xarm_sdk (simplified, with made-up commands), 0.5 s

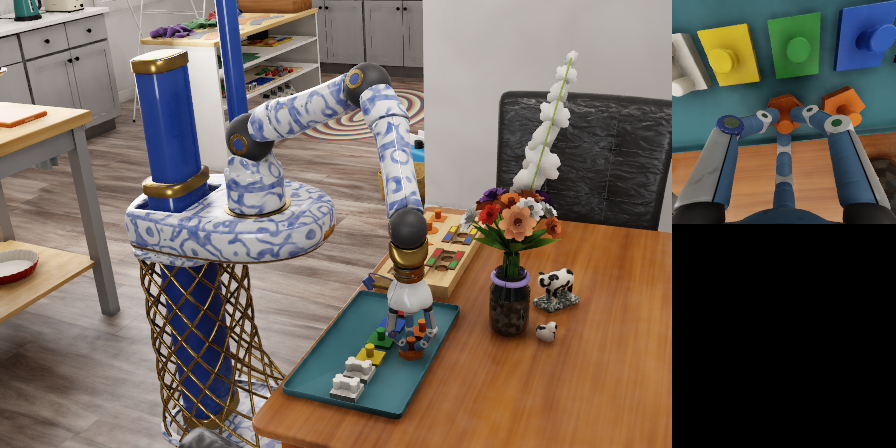R 516 -218 768, 0 1 -100, 60 80 1, 15, tips 0 -15 147, 15 8 147, -13 8 147. Base. Camera 943 -1432 1604, -39 83 -41, 91 40 -6
arm.set_servo_cartesian([516.5, -218.1, 767.6, 179.4, -0.3, 143.0])
arm.set_gripper_position(91)
arm.move_thumb(0.0, -14.6, 146.6)
arm.move_index(14.7, 8.3, 146.6)
arm.move_middle(-13.3, 7.8, 146.6)
base.move(0.0, 0.0, 0.0)

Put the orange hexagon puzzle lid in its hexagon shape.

arm.set_servo_cartesian([503.6, -180.5, 813.6, 179.4, -0.1, 141.1])
arm.set_gripper_position(0)
arm.move_thumb(0.0, -8.6, 143.8)
arm.move_index(8.0, 4.4, 142.8)
arm.move_middle(-6.3, 3.7, 142.6)
base.move(0.1, -0.1, 0.0)
